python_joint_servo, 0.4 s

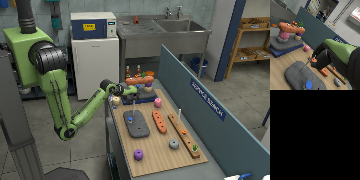R joints -4 6 130 -69 8, 487 -184 1017, 34 -2 -94, 94 -6 34, 18, tips 15 30 124, 23 64 125, 6 63 125, -10 40 66. Torso joints 821. Base. Camera -159 -1019 1767, 52 66 -54, 80 -60 4
arm.servo_j([-0.070, 0.107, 2.261, -1.205, 0.133])
arm.gripper.move(0.018)
arm.move_thumb(0.015, 0.030, 0.124)
arm.move_index(0.023, 0.064, 0.125)
arm.move_middle(0.006, 0.063, 0.125)
arm.move_ring(-0.010, 0.040, 0.066)
torso.move(0.821)
base.move(0.000, 0.000, 0.000)

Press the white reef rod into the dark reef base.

arm.servo_j([-0.088, 0.103, 2.211, -1.147, 0.125])
arm.move_index(0.023, 0.063, 0.126)
